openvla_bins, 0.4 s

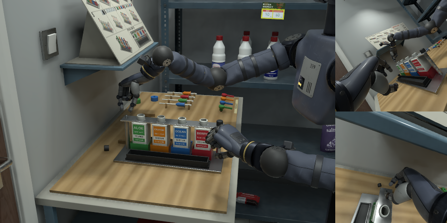R -147 -15 1276, -16 98 9, -88 -18 43, 10, tips 15 28 125, 15 64 126, 7 43 74, -10 40 66, -21 39 59. L 133 100 1038, -47 39 79, 41 89 -20, 24, tips 15 -20 124, 15 -74 126, 7 -43 74, -10 -40 66, -22 -39 60. Base. Camera 610, -1 -94 -35

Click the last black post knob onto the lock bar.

128 130 128 145 132 117 0 128 132 128 129 121 128 128 128 128 128 128 128 128 128 128 128 128 128 128 128 128 63 128 128 128 128 128 128 128 128 128 128 128 128 128 128 128 128 128 128
